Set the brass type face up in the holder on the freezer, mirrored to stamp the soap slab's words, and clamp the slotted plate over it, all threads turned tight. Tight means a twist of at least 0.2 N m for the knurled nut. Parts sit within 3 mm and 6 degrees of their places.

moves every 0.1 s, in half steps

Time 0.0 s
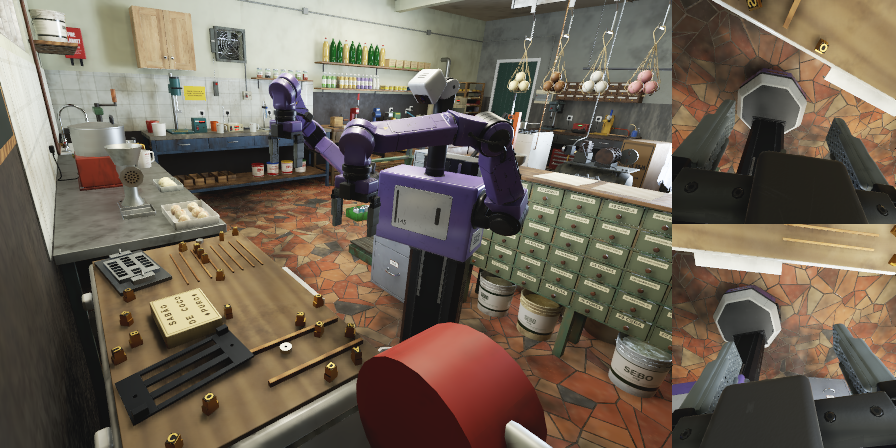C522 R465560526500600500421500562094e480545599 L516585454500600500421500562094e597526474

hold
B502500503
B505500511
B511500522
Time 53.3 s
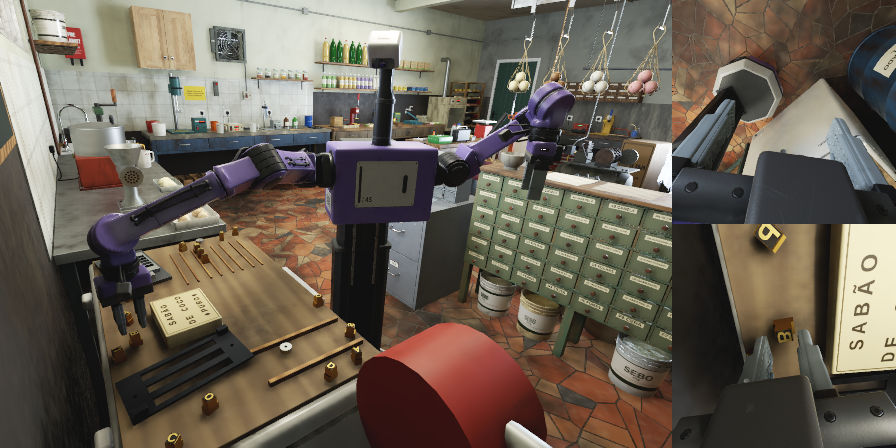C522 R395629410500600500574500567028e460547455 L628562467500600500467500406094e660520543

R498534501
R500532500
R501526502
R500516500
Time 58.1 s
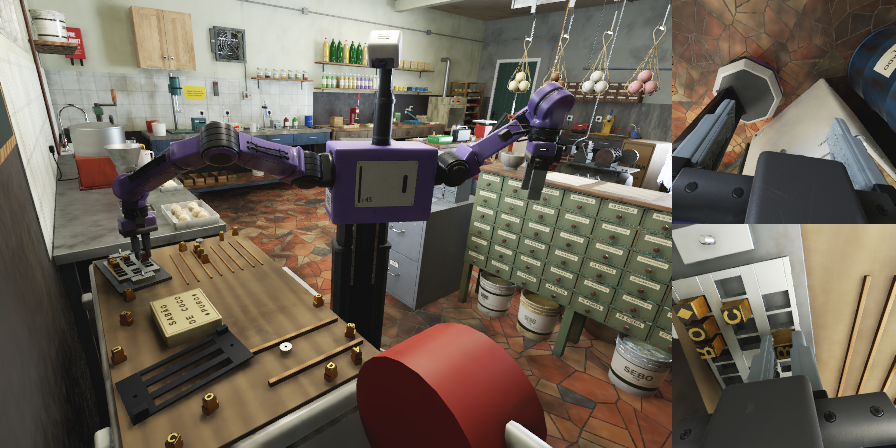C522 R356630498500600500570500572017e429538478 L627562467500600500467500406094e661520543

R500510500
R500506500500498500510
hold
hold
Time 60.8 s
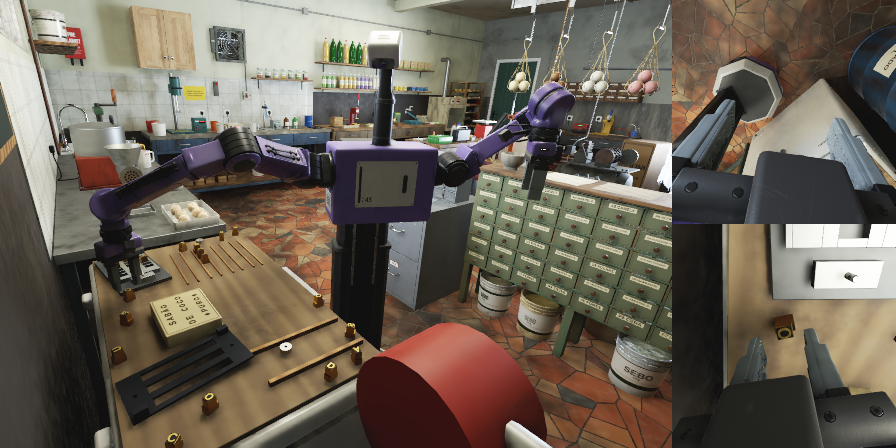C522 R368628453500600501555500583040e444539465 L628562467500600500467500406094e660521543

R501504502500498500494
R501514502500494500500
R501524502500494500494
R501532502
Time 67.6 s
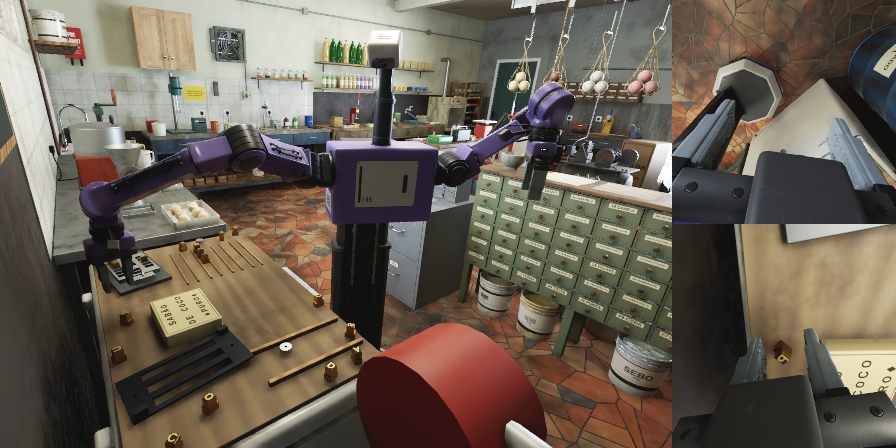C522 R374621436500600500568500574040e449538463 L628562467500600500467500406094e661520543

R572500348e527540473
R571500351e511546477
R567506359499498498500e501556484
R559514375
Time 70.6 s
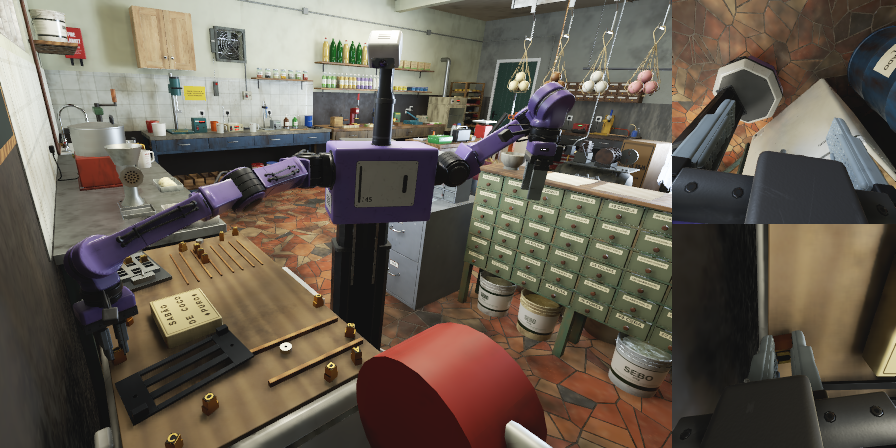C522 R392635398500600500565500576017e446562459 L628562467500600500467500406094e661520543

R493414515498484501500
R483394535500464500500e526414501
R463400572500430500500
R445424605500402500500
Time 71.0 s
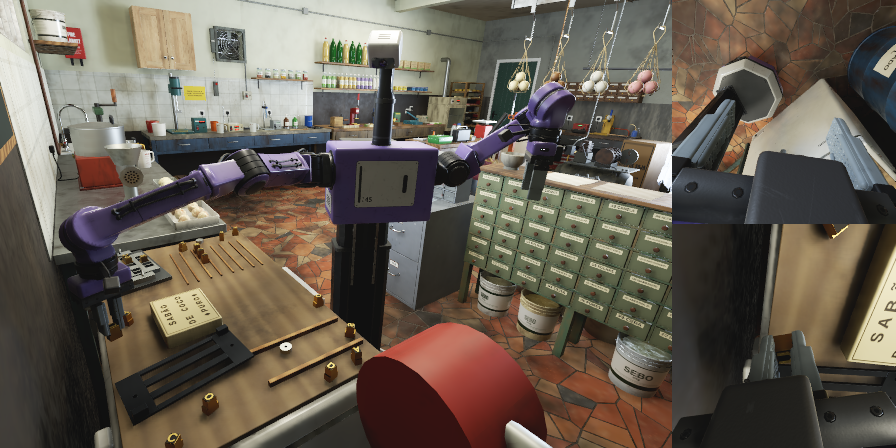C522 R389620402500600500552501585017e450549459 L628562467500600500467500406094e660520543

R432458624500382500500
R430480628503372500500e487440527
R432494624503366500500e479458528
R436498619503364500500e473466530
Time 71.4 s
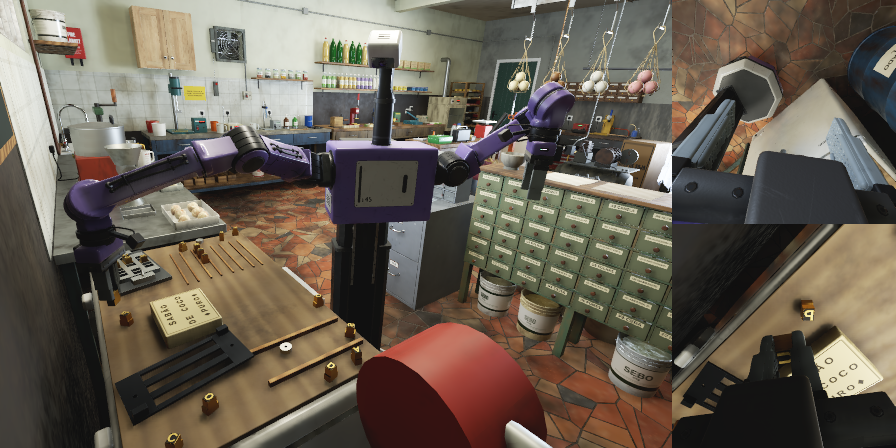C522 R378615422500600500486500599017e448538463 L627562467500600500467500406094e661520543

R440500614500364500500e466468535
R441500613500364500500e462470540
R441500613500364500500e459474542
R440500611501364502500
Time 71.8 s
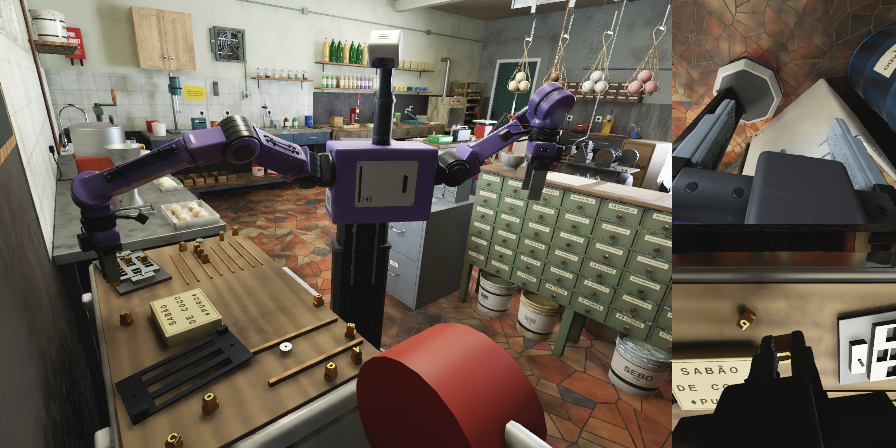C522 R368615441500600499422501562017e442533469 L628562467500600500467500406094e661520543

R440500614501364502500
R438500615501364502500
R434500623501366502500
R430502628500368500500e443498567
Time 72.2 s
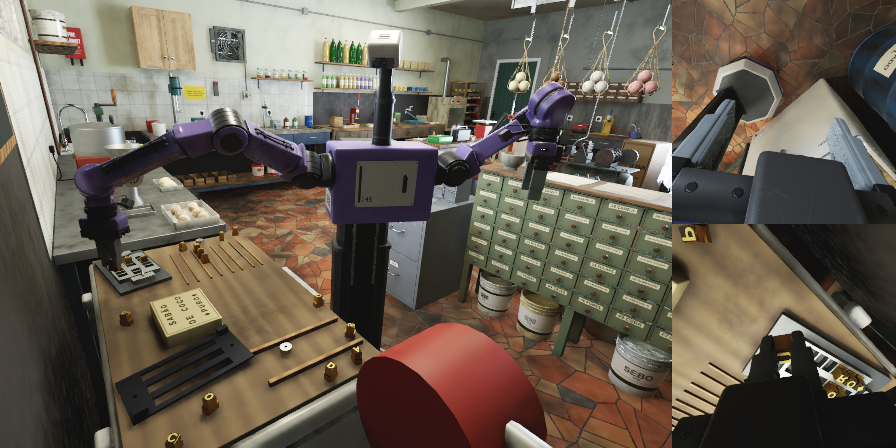C522 R358615459500600500400500491017e434529479 L628562467500600500467500406094e661520543

R432508627500380500500
R438518618501398502500
R452528587501426502500
R470536557501452502500
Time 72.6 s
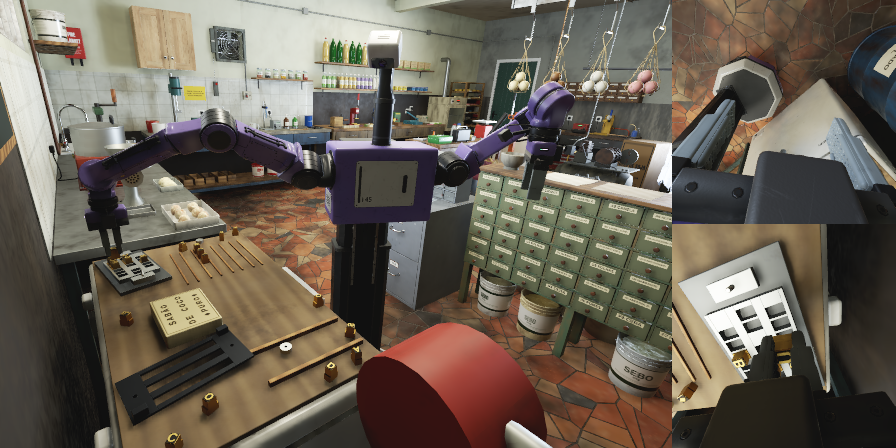C522 R348617479500600500423500436017e425531489 L627561467500600500467500406094e660520543

R486536525501474502500
R496532511
hold
hold
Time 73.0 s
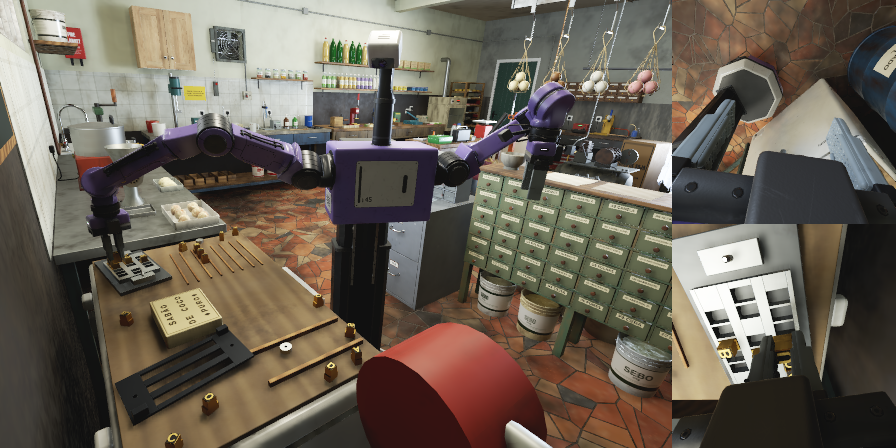C522 R346622482500600500431500428017e422534491 L627562467500600500467500406094e661520543

R500502500
hold
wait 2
R502508499
R502518499
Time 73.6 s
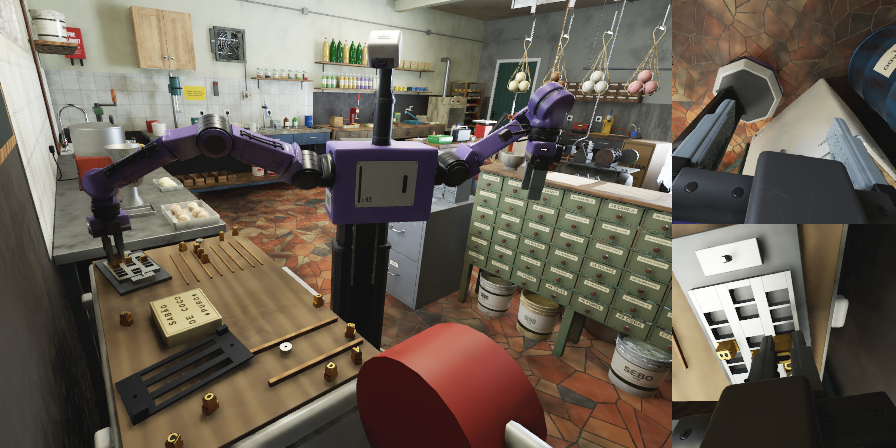C522 R346623482500600500431500428017e422534491 L627562467500600500467500406094e660520543

R502528499
R500532500
R500530500
R500528500
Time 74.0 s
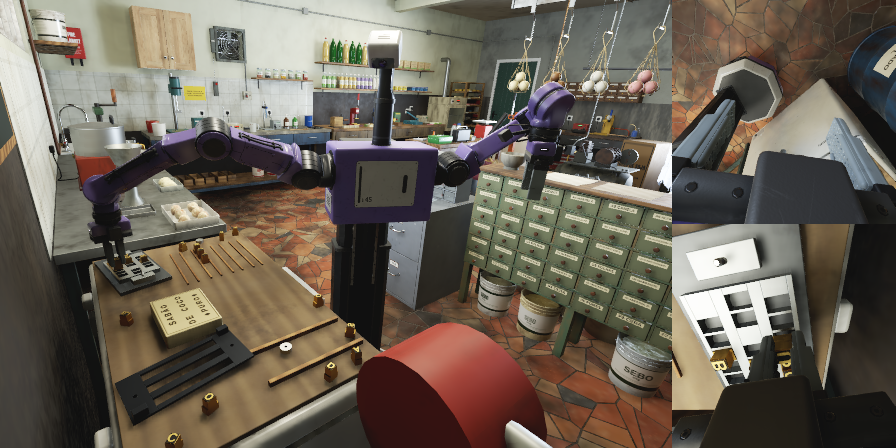C522 R346628482500600500431500428017e421537491 L627562467500600500467500406094e660520543

R500522500
R502518499
hold
R500508500500500500510
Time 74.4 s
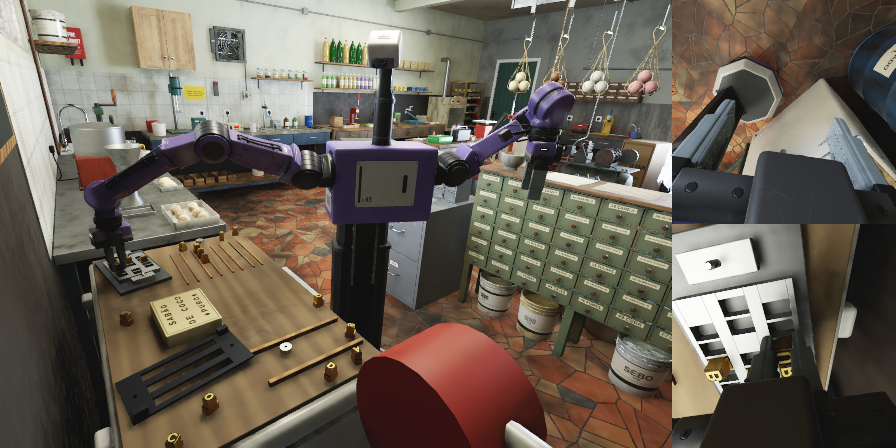C522 R346632482500600500431500428017e420538491 L627562467500600500467500406094e660520543

hold
hold
hold
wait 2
R501476502
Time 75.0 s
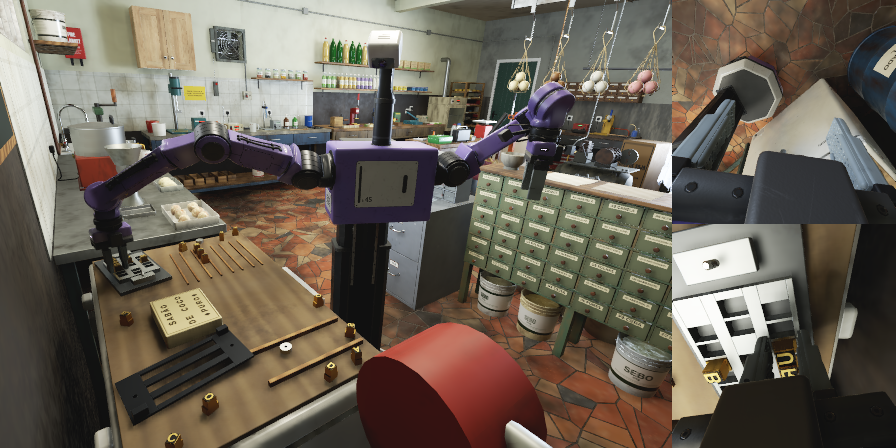C522 R346632482500600500431500428027e420539491 L627562467500600500467500406094e660520543

R506454498
R533436481
R566436459e561428465
R602452440500498500500e580422451
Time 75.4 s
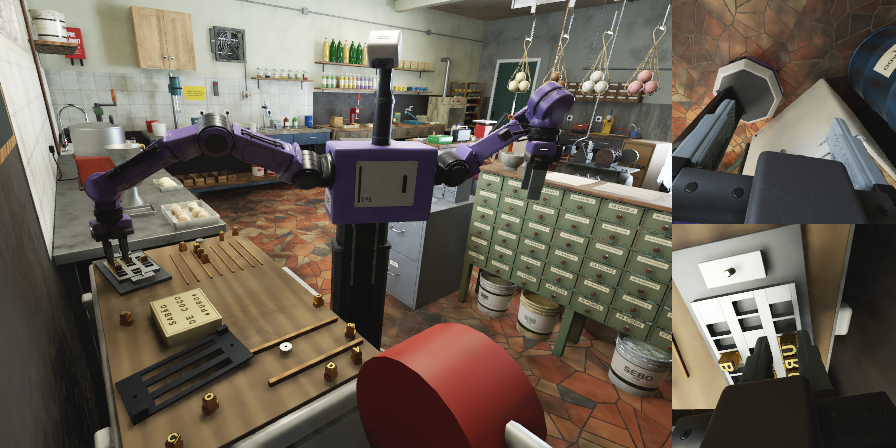C522 R350624480500600500431500428027e425532489 L627561467500600500467500406094e660520543

R626472425e594426446
R640488420e599434449
R644498416499498498500e602444453
R646500418
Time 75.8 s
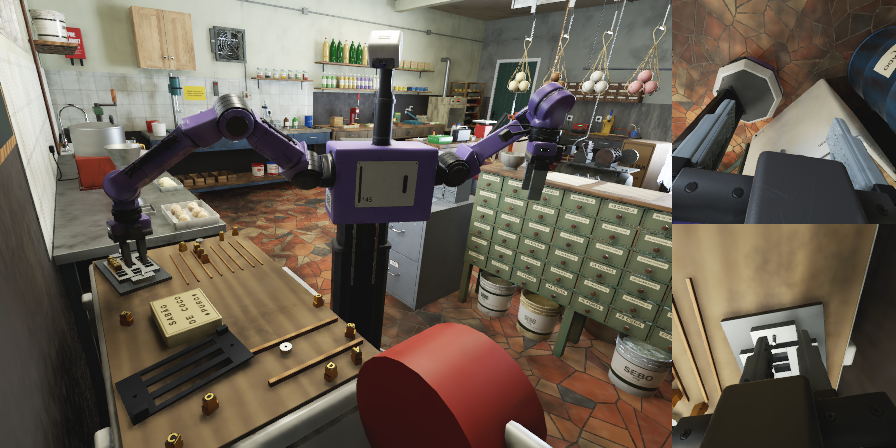C522 R370621467499600500431499427027e440520480 L628562467500600500467500406094e660520543

R646502418500496497513
R646500418
R644500416502496499500
R646500415e604480476
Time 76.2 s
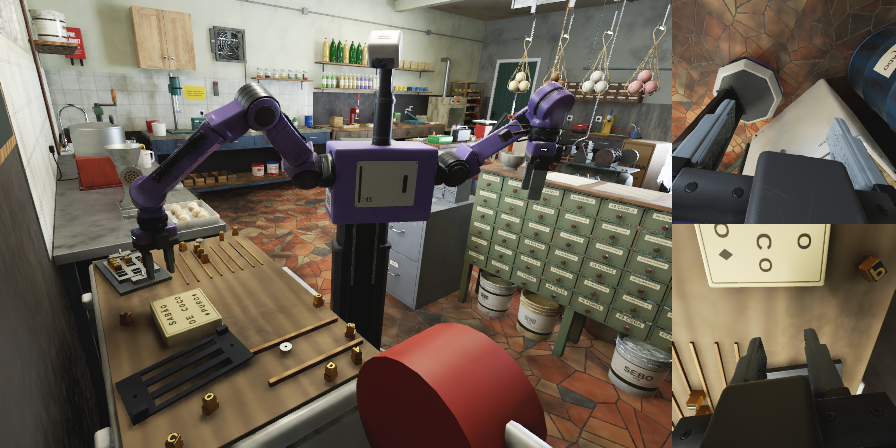C522 R393621454499600500433500426040e457514475 L628562467500600500467500406094e660520543

R646502415499496498500e605486477
R644502416
R644502416499496498500
R644500416
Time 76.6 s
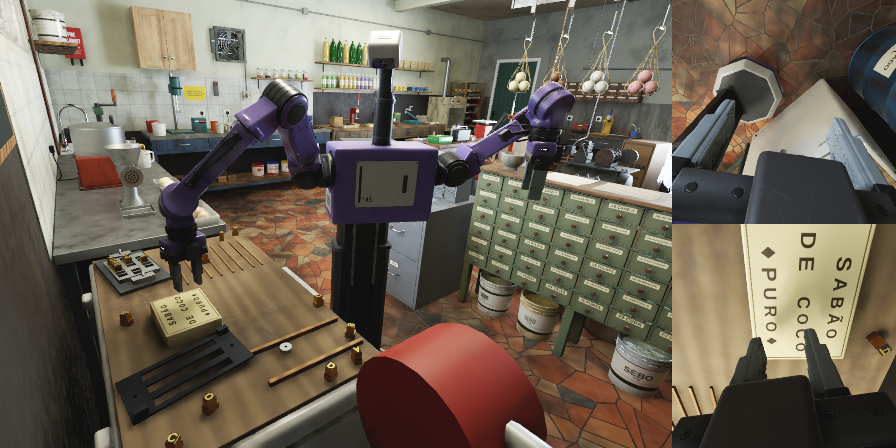C522 R417621440499600500434499425040e473512472 L628562467500600500467500406094e660520543

R644500416502496499500
R646500418e592510494
R646502418500496497500e588516495
R644502416499496498500e584520496
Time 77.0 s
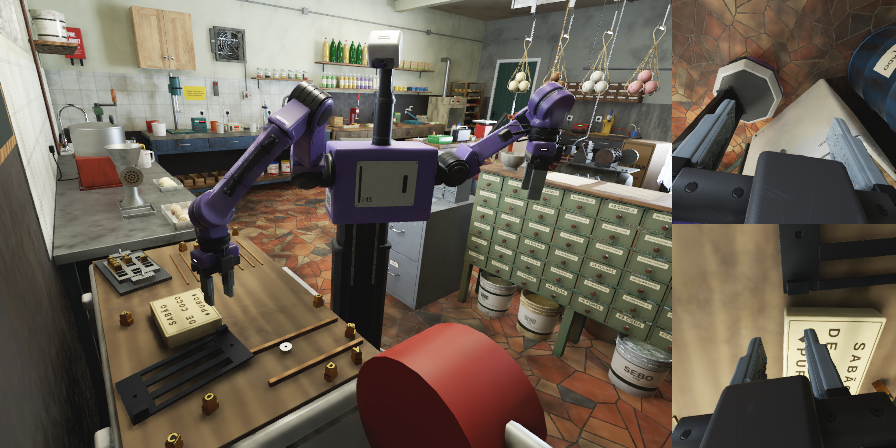C522 R437621429499600500435500424040e489513471 L628562467500600500467500406094e660520543

R644500416e576522499
R643500417499496498500e569524499
R643500417e549520499
R643502417e528518494
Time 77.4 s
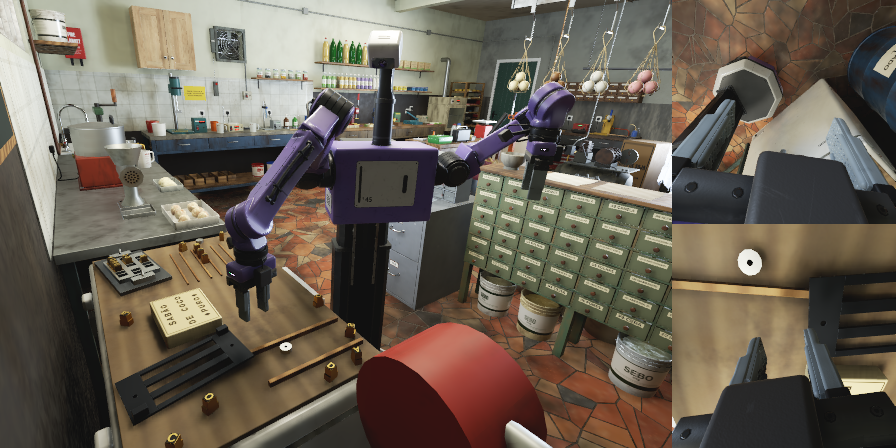C522 R463621413499600500437500423040e501517471 L628562467500600500467500406094e660520543

R643500417499498498500e517520490
R642500416499498498500e511526485
R640500417e508534477
R632506423500498500500e506542471
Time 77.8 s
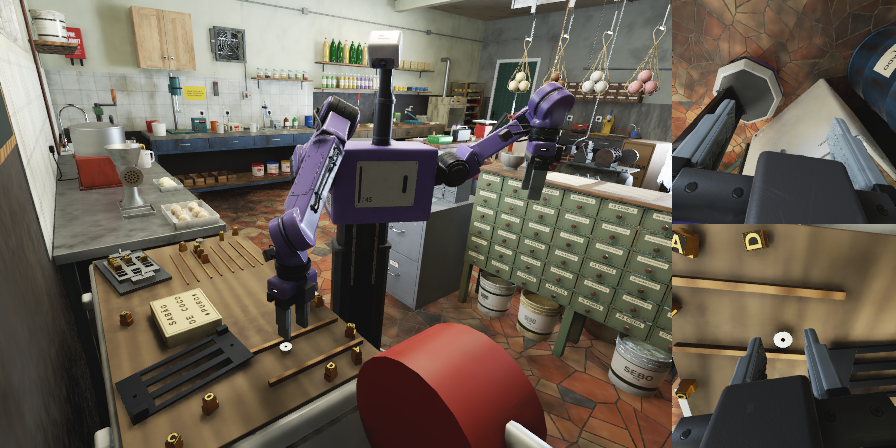C522 R484621402500600500437500422040e503521469 L628562467500600500467500406094e660521543

R618514431e512550469
R588524448499498498500e514550472
R558530465e512544479
R530532483
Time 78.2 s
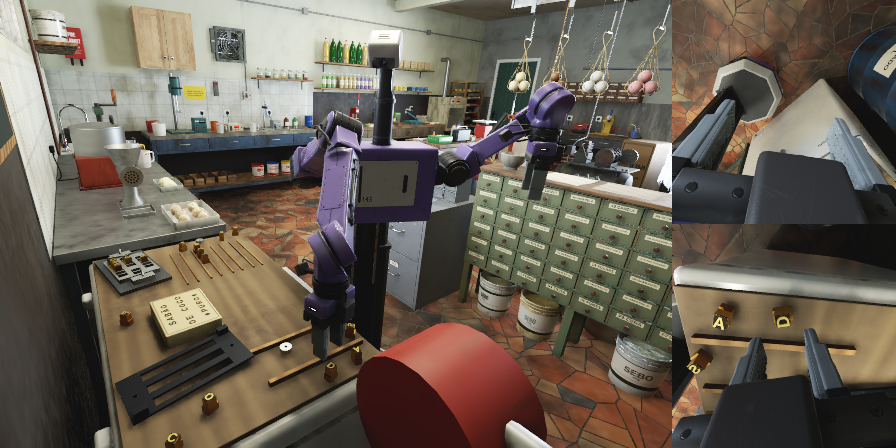C522 R503624390500600500438500421040e505529464 L628562467500600500467500406094e661520543

R512530493
R503520498
R500512500
hold
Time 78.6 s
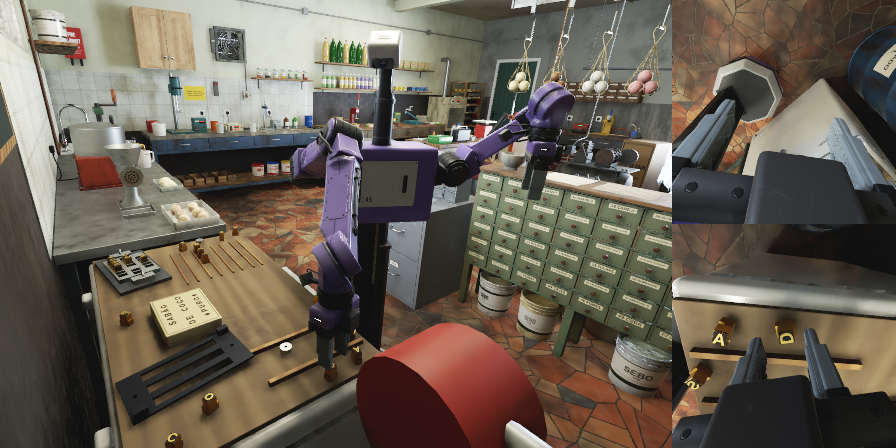C522 R504628389500600500438500421040e506532463 L628562467500600500467500406094e660520543

hold
hold
R496510501500504500494
R493520500500506500488
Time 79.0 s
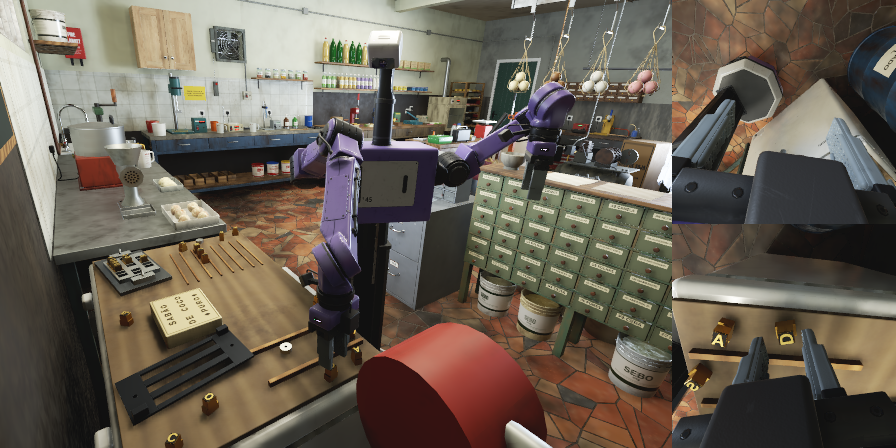C522 R504629390500600500438500422028e506532463 L628562467500600500467500406094e660520543

R493530500
R496534501
R497530500
R500524500
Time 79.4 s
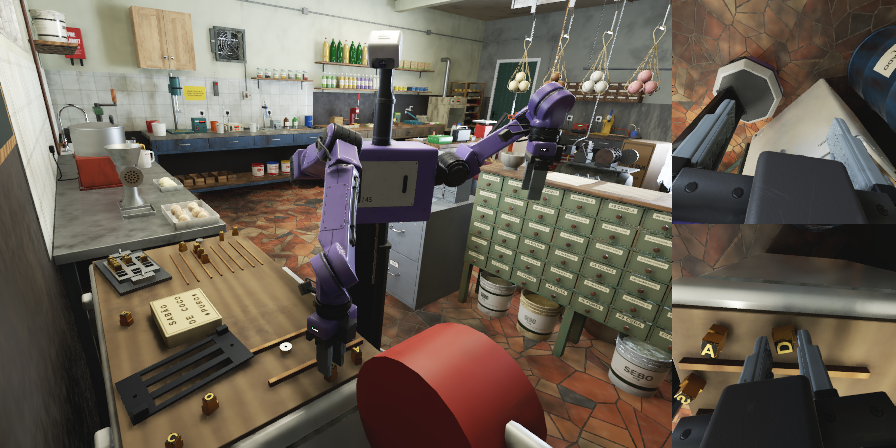C522 R504634389500600500436500423028e505534461 L628562467500600500467500406094e660520543

R500516500
hold
R500504500
hold
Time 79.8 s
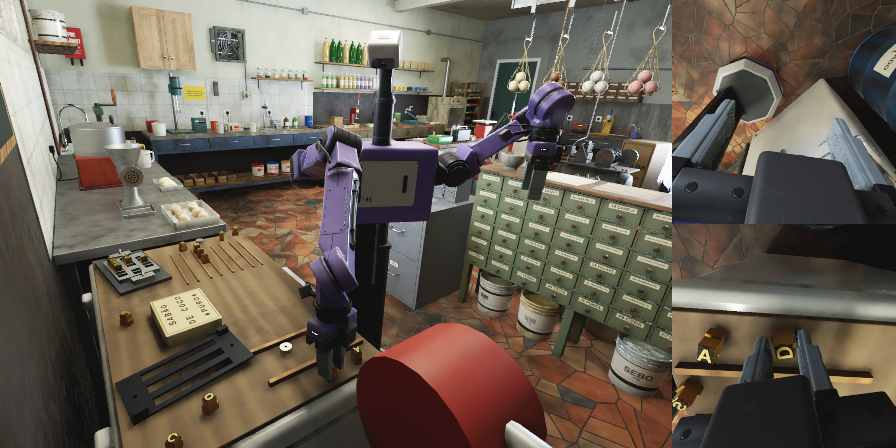C522 R504635390500600500436500423028e505536461 L628562467500600500467500406094e660520543

R500500500500500500472
hold
hold
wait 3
R500476500
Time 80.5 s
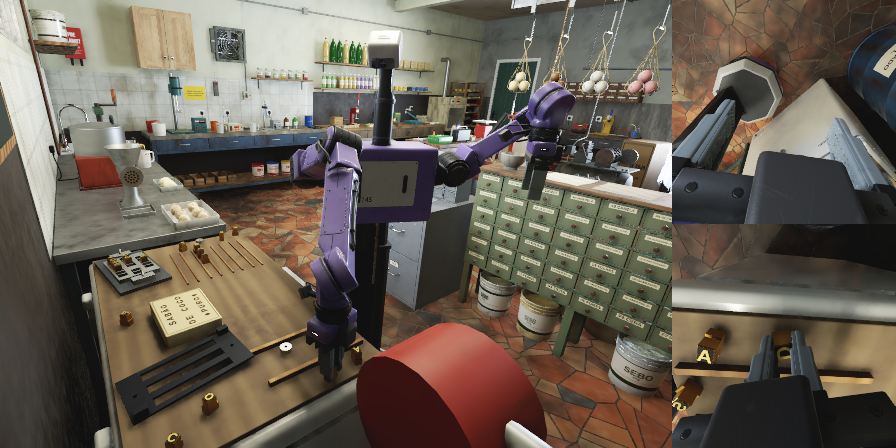C522 R504635389500600500436500423017e505536461 L628562467500600500467500406094e660520543

R497448502500502500500
R486412508500510500500
R467394522500522500500
R432402545500538500500e493420548
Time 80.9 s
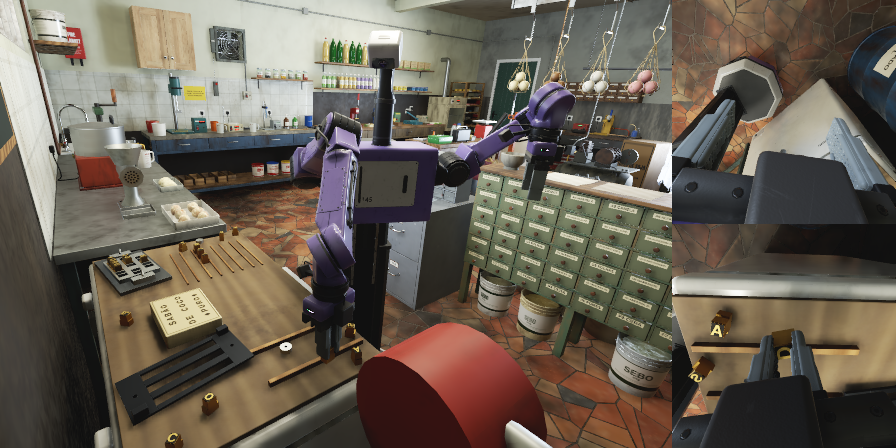C522 R501622391500600499431500427017e505528464 L628562467500600500467500406094e660520543

R397426569500554500500e487420549
R371458585503566500500e483432545
R359480591503576500500e476444538
R356494594503584500500e474456529
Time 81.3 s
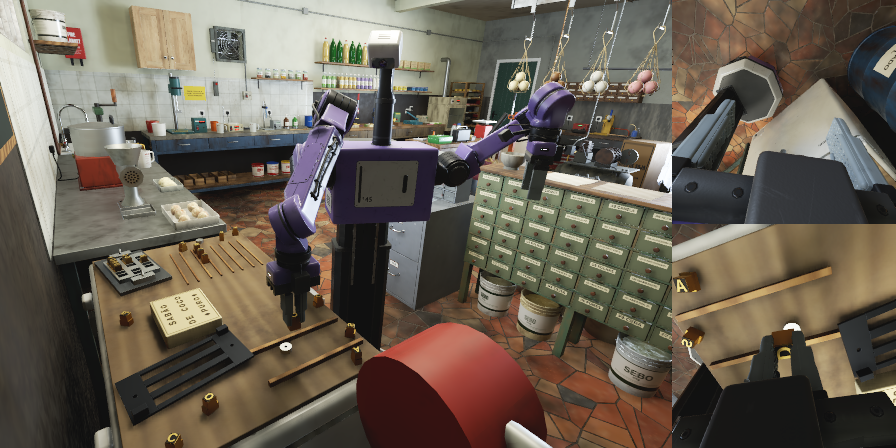C522 R481615404500600500410500456017e502516472 L628562467500600500467500406094e660520543

R354498595500592500500e472464523
R354500595500598500500e470472517
R354500595500602500500
R354500595501604502500
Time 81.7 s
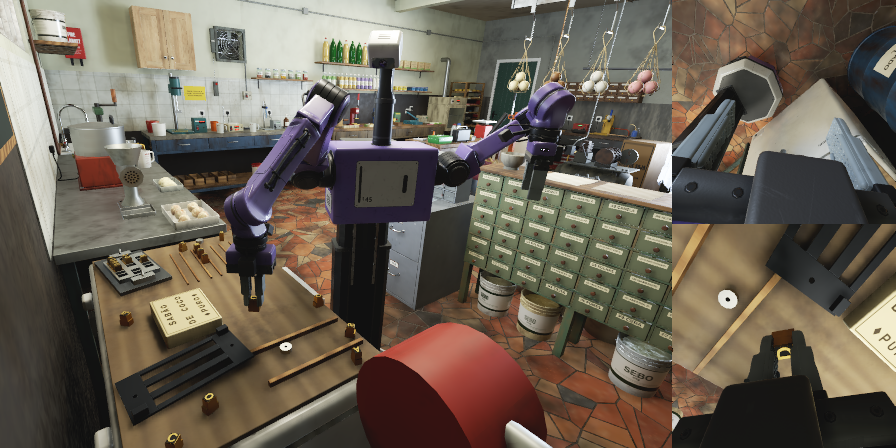C522 R457615419500600499400501510017e497511475 L628562467500600500467500406094e660520543

R354500595501608502500
R356500594501610502500e455496493
R356500594500612500500e449502488
R356500594500612500500e443508483
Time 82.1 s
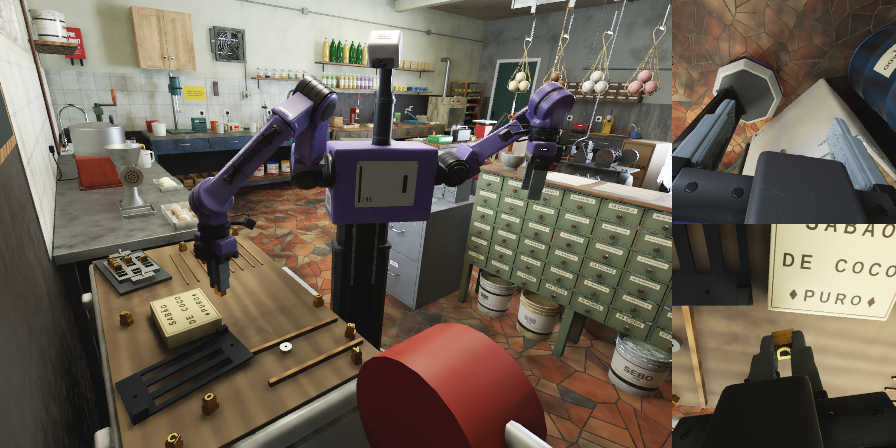C522 R434615434500600499424501565017e489510475 L628562467500600500467500406094e661520543

R354500595500612500500
R354500595501610502500
R354500595501608502500
R356498594501604502500
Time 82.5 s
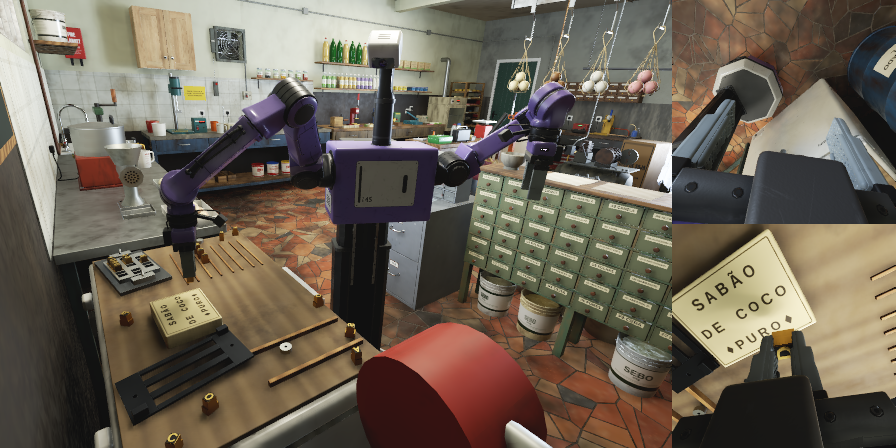C522 R410615449500600499476501597017e477511472 L628562467500600500467500406094e661520543

R356498594501602502500e407530489
R354498595501598502500e402536492
R354500595501592502500e396540500
R353500593501586502500e388542510
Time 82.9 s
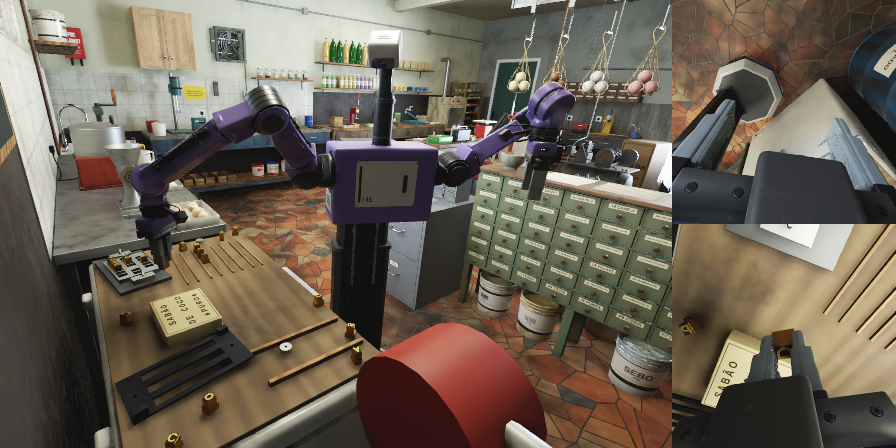C522 R390615462501600500525500597017e461516471 L628562467500600500467500406094e661520543

R354502592501578502500e385546520
R365508587501566502500e390550526
R381516578500554503500e401550531
R413526557500538503500e423546524
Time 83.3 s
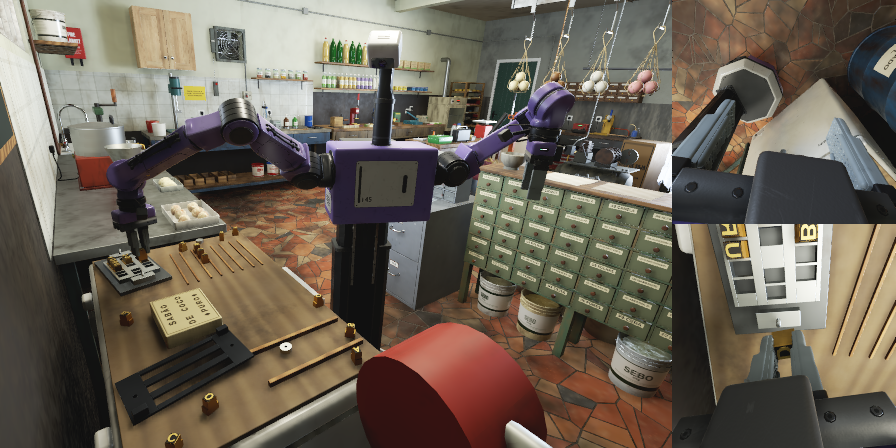C522 R366616478501600500563500578017e443524475 L627562467500600500467500406094e661521543

R443534537500526503500
R473536517
R489532505
R497520500
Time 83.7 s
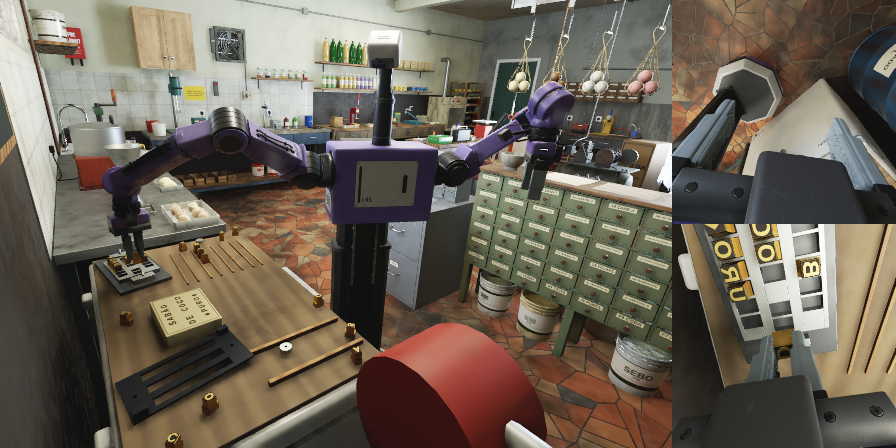C522 R361622481500600500569500572017e436529477 L627562467500600500467500406094e661520543

R500510500500500500500
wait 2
R500500500
hold
R500504500
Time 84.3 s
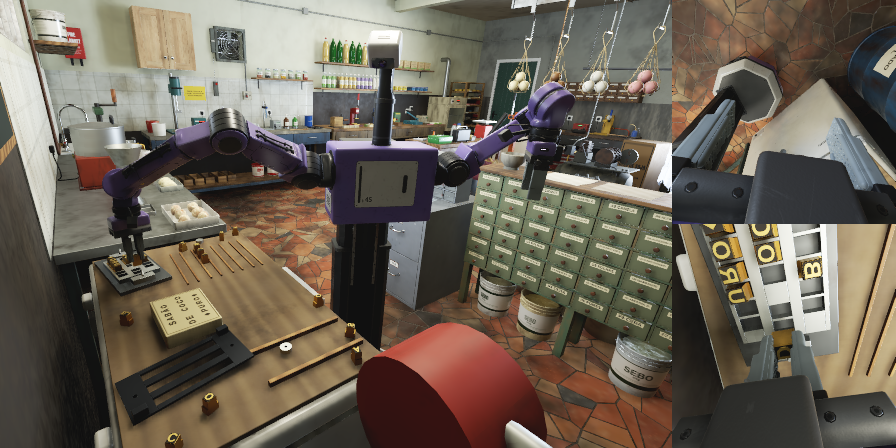C522 R361623481500600500569500572017e435530477 L627562467500600500467500406094e660520543

R500514500
R500524500
R499530498
R499532498
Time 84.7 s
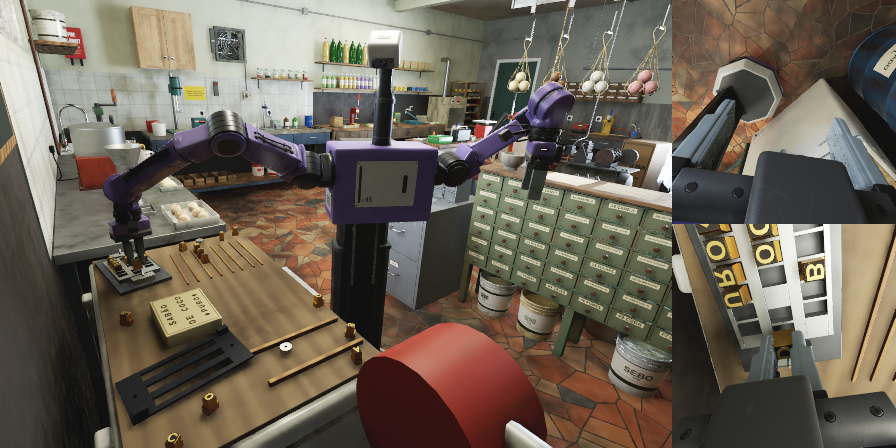C522 R361626481500600500569500572017e434531477 L627562467500600500467500406094e660520543

R500530500
R500526500
R500522500
R500516500
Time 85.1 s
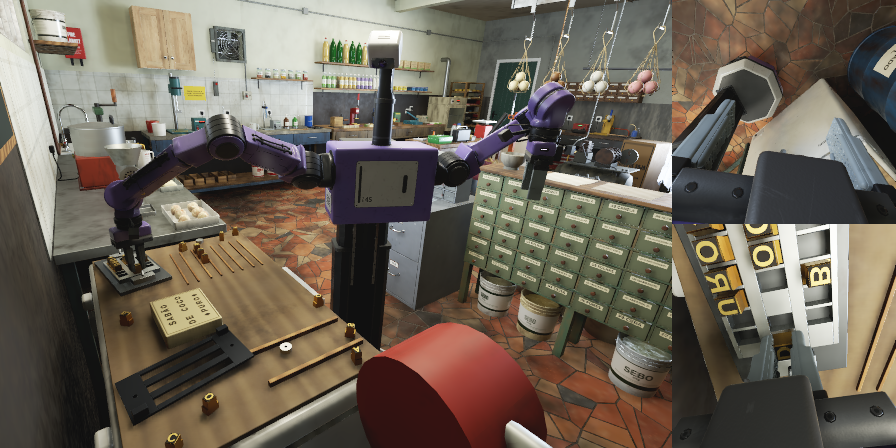C522 R360631481500600500569500572017e433533477 L628562467500600500467500406094e660520543

hold
R500506500500500500510
hold
hold
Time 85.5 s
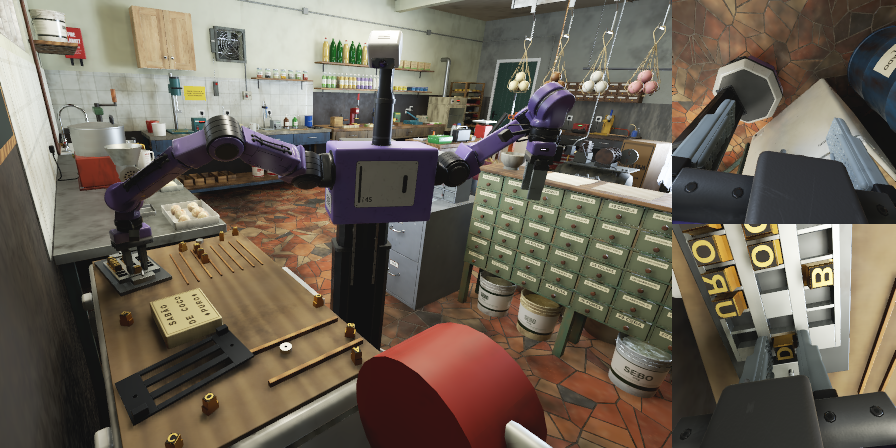C522 R360632481500600500569500572027e432534477 L628562467500600500467500406094e660520543

hold
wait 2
R500478500
R500458493500500500513
R496454458500494500500
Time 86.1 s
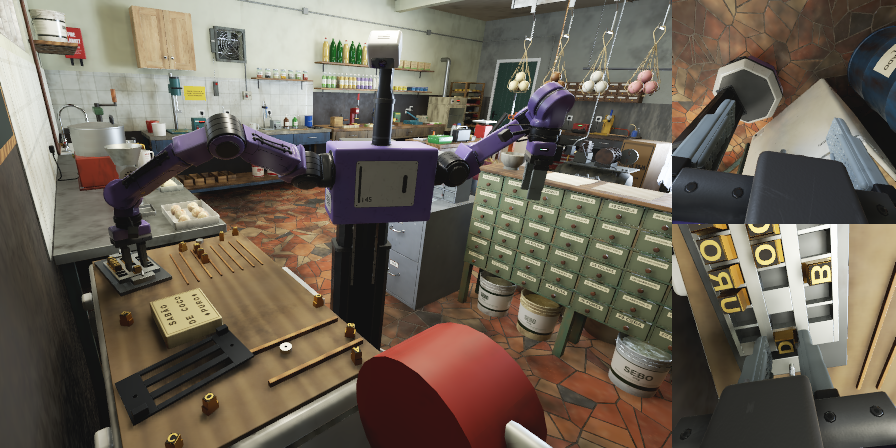C522 R360630480500600500569500572029e433533477 L627562467500600500467500406094e660520543

R494468418500488500500
R490484378500482500500e508528477
R488496359500478500500
R488500362500476500500
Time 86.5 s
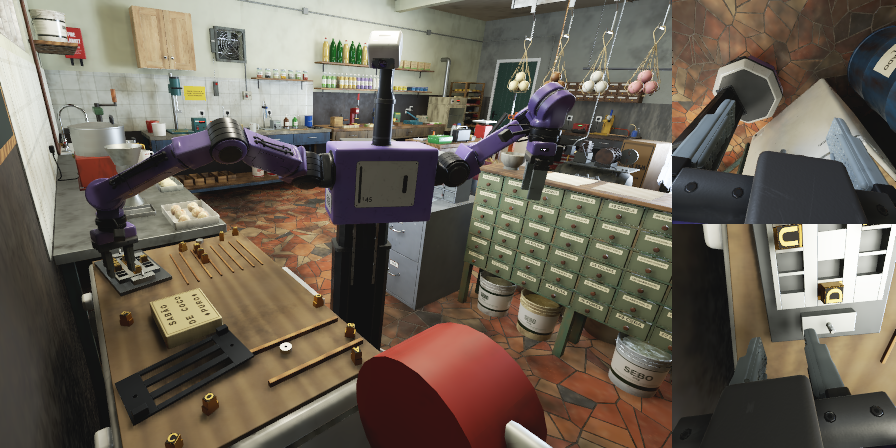C522 R359626462500600500562500579040e435535474 L628562467500600500467500406094e660521543

R490500378500480500500
R493498406500486500500
R495498432500490500500
R498498460
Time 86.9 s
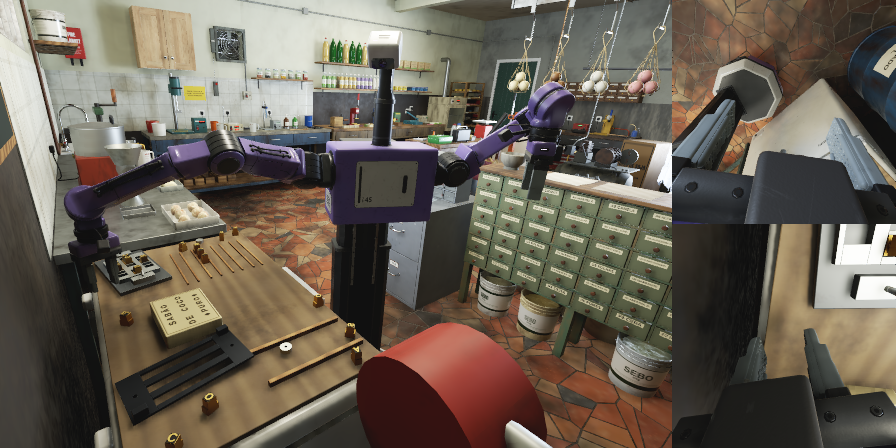C522 R358625446500600501555499584040e433542473 L628562467500600500467500406094e660521543

hold
hold
hold
hold
R500500500 B500500504
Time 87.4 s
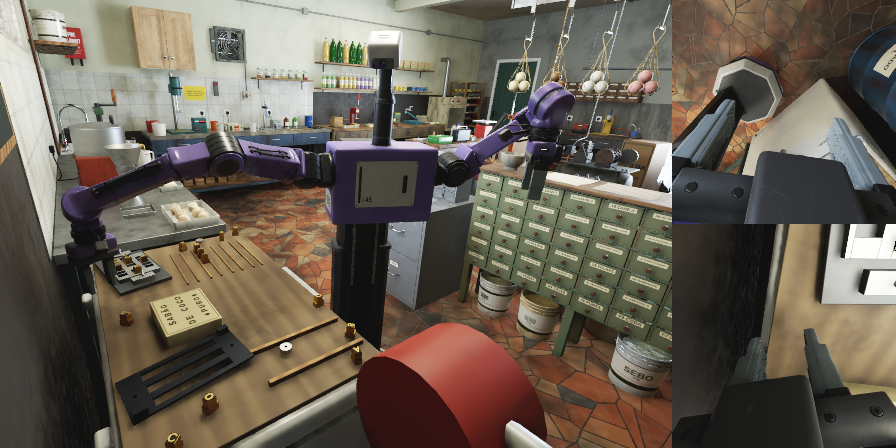C522 R358625445500600500554500584040e432544473 L628562467500600500467500406094e660521543

B500500515
B500500531
R503498498 L503500500 B500500548
R505496496 B500500561
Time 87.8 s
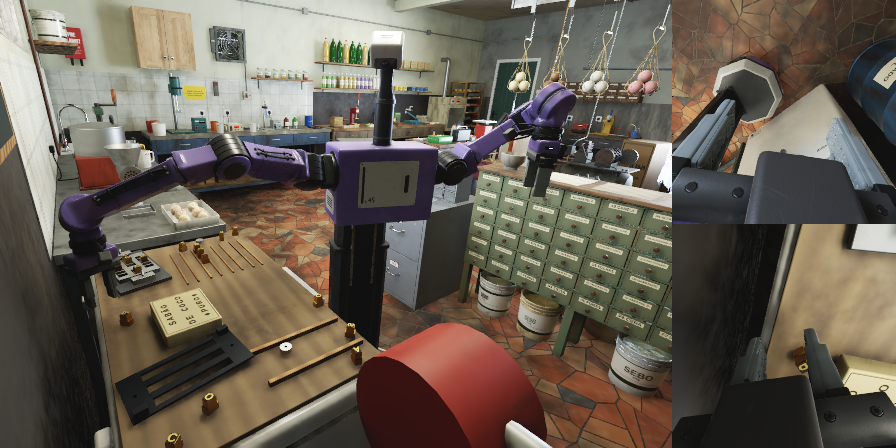C522 R369626428500600500546500589040e438544465 L635561476500600500476500403094e661520553

L505500504 B500500570
R503498498 B500500574
R502500499 B500500574
B500500569
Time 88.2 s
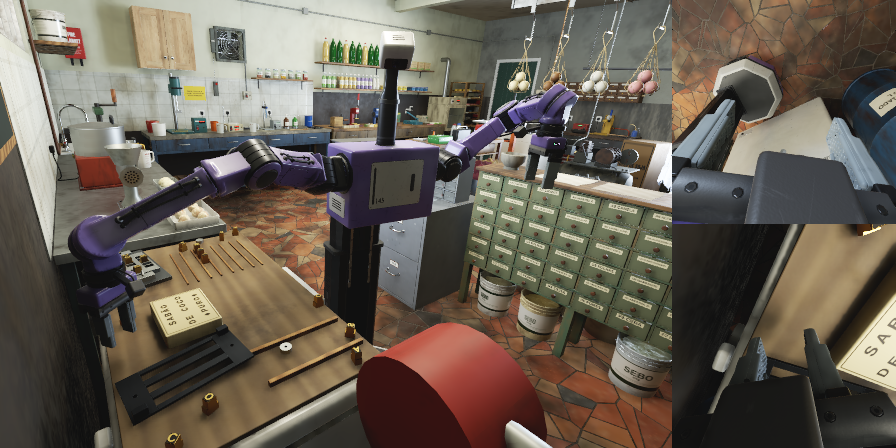C522 R399625395500600500526500596040e458544446 L649561499500600500497500400094e658521578

L500500500 B500500561
R498500501 B500500549
B500500535
R497502502 B500500518
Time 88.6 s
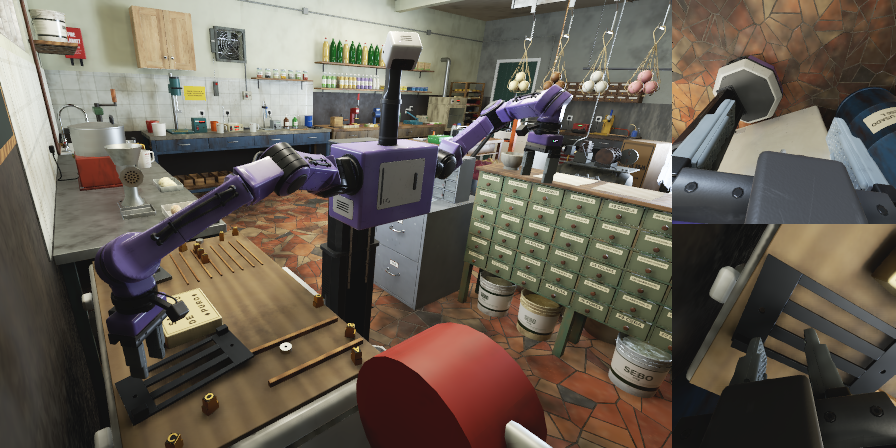C522 R420625378500600500514500599040e475544436 L655562513500600499510499401094e653521596

R494502502 L496500498 B506500505
R494502502 B518500498
B534500498
L507504490 B548500499
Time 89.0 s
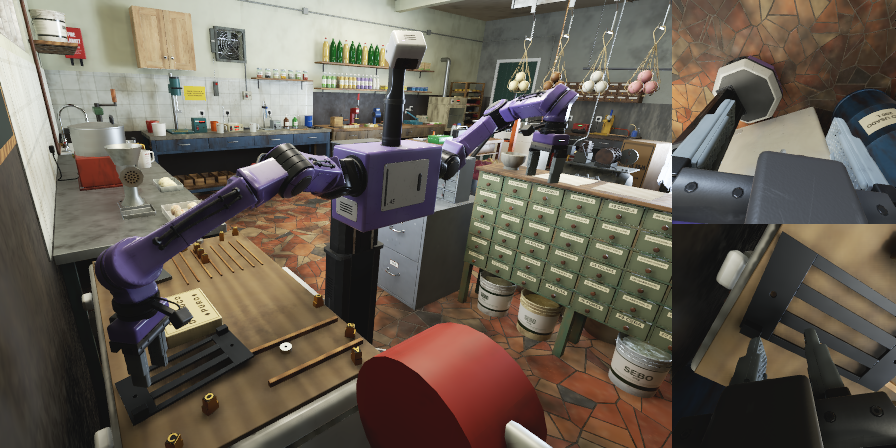C522 R424625372500600500514500599040e479544430 L659561507501600499510499401094e656521591

B557500500
B559500500
B554500500
B544500500
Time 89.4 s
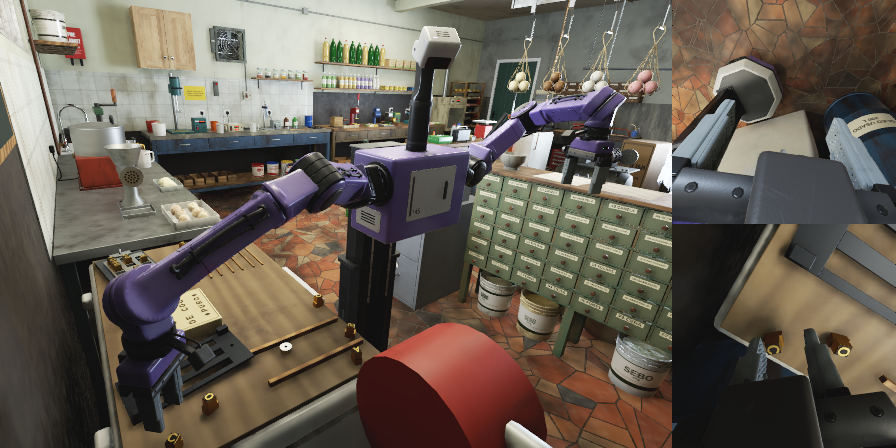C522 R439626352500600501514499599040e493544411 L674562486500600500510500401094e670521572

B530500500
B514500500
hold
hold
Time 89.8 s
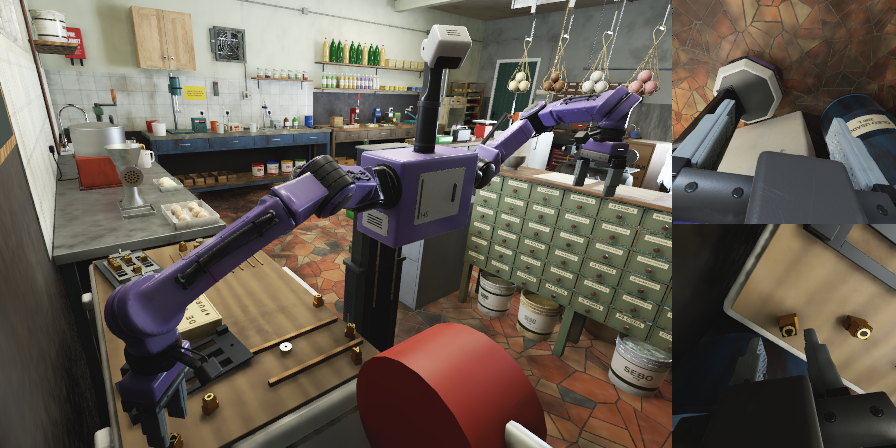C522 R442626348500600501514500599040e497544405 L677562482500600500510500401094e675520565

hold
hold
hold
R502500499
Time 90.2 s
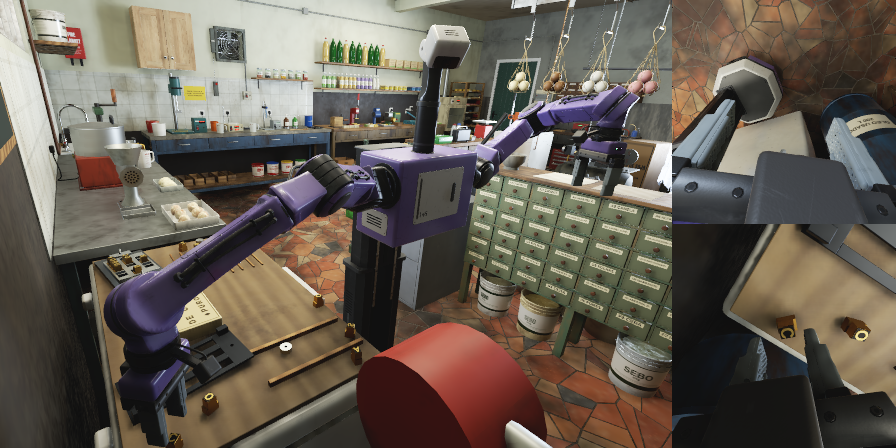C522 R442626348500600500514500599040e497544405 L677562482500600500510500401094e674521566

hold
hold
hold
hold
